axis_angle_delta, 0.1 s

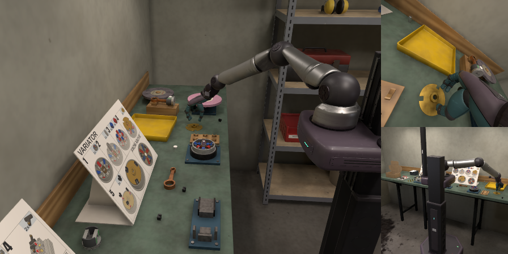R 545 -511 50, 1 0 -100, 96 -26 1, 37, tips 15 21 124, 24 73 125, 6 73 125, -10 40 66, -21 39 60. Base. Camera 443 925 709, 8 -89 -44, -100 -9 0

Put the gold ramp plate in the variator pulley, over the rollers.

position: 0.0 0.0 -0.5; rotation: -0.93 -0.34 -0.15 0.2; gripper: 3.7; thumb: 0.0 0.0 0.0; index: 0.0 0.0 0.0; middle: 0.0 0.0 0.0; ring: -0.1 0.0 -0.1; little: 0.1 0.0 0.0
